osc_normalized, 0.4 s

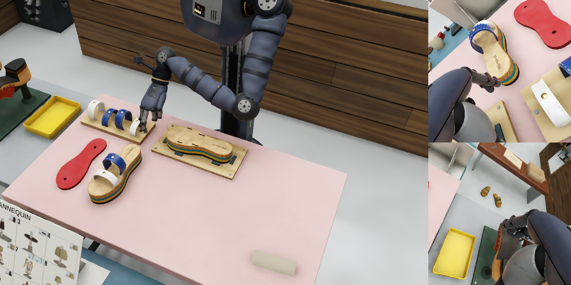R 469 -391 1204, 0 0 -100, 100 0 0, 96, tips 15 -12 123, 21 106 124, 4 106 125, -13 107 122, -28 104 102. L 439 0 910, -1 0 -100, -98 -21 1, 96, tips 15 9 124, 23 -104 125, 7 -103 125, -10 -40 66, -21 -38 61. Base. Camera 1164 813 1919, -55 -41 -73, -60 80 1

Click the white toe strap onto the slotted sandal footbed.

[0.000, 0.000, 0.000, 0.000, 0.000, 0.000, -1.00, 0.000, 0.000, 0.000, 0.000, 0.000, 0.000, 0.000, 0.000, 0.000, 0.000, 0.000, 0.000, 0.000, 0.000, 0.000, 0.082, -0.330, -0.206, 0.006, 0.007, 0.000, -1.00, 0.000, 0.000, 0.000, 0.000, 0.000, 0.000, -0.007, -0.006, 0.000, 0.000, 0.000, 0.000, -0.003, -0.007, -0.007, 0.000, 0.000, 0.000]
